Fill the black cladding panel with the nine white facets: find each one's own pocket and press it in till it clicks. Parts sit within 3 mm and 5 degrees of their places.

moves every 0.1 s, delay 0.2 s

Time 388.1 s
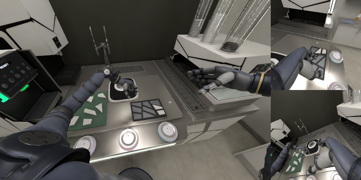C544 R562557315413547513515502599096t515488623i521606624m504606625r487607622l472604602e616603244 L494613351535578448427489433029t515483625i515423626m506456574r490460566l479461559e408602305

L443501500500492501500
L443503500501492501500
L443506500501492501500
L443509499501492501500
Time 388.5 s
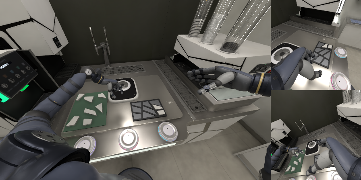C544 R562557315413547513515502599096t515488623i521606624m504606625r487607622l472604602e616603245 L470613352541579454436489424029t515483625i515423626m506456574r490460566l479461559e391594292

L444512500502492501500
L445516500502492501500
L446520500502492501500
L447524499503492501500
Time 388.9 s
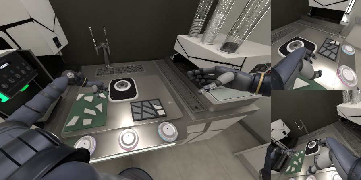C544 R562557315413547513515502599096t515488623i521606624m504606625r487607622l472604602e616603245 L446618352545580462446491416029t515483625i515423626m506456574r490460566l479461559e384593278

L449528499503492501500
L452533499503492500500
L457539499503492500500
L462544499503492500500
